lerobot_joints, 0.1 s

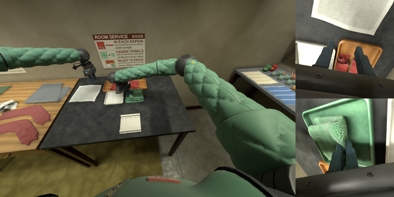R joints 85 8 -106 81 79 -102 75, 786 64 836, 0 -51 -86, 1 86 -51, 7. L joints 103 46 -118 87 100 -72 -54, 879 359 942, 0 0 -100, 100 -1 0, 43. Torso joints 679. Base. Head -7 46. Camera 146 -4 1439, 68 -9 -72, -12 -99 1
{"right_j1.pos": 85.4, "right_j2.pos": 7.9, "right_j3.pos": -106.2, "right_j4.pos": 81.0, "right_j5.pos": 79.3, "right_j6.pos": -101.7, "right_j7.pos": 75.3, "right_grip.pos": 6, "left_j1.pos": 103.2, "left_j2.pos": 46.4, "left_j3.pos": -117.6, "left_j4.pos": 86.9, "left_j5.pos": 99.7, "left_j6.pos": -72.4, "left_j7.pos": -53.6, "left_grip.pos": 39, "t1.pos": 679.5, "forward.pos": 0.0, "left.pos": 0.0, "turn_left.pos": 0.0, "pan.pos": -7.0, "tilt.pos": 45.8}

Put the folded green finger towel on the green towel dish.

{"right_j1.pos": 85.0, "right_j2.pos": 7.0, "right_j3.pos": -106.4, "right_j4.pos": 79.9, "right_j5.pos": 79.2, "right_j6.pos": -102.1, "right_j7.pos": 75.1, "right_grip.pos": 5, "left_j1.pos": 103.2, "left_j2.pos": 46.4, "left_j3.pos": -117.6, "left_j4.pos": 86.9, "left_j5.pos": 99.7, "left_j6.pos": -72.4, "left_j7.pos": -53.6, "left_grip.pos": 39, "t1.pos": 679.7, "forward.pos": 0.0, "left.pos": 0.0, "turn_left.pos": 0.0, "pan.pos": -7.0, "tilt.pos": 45.8}
